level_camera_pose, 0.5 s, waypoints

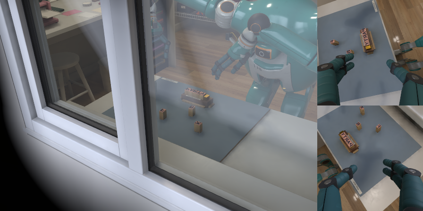R -36 590 1420, 15 86 -49, -95 -1 -30, 59, tips 0 -39 146, 12 38 147, -12 38 147. L 220 591 1238, -38 87 31, 81 14 57, 75, tips 0 47 146, 12 -45 147, -12 -45 147. Camera 1521, -3 50 86, 100 5 0
R491647605515586451405499470059t500500500i500500500m500500500 L555648559462587531581514557075t500500500i500500500m500500500

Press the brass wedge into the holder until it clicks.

R491647605515586451405499470060t500499500m500501500 L567642556463587532581514557075m500499500
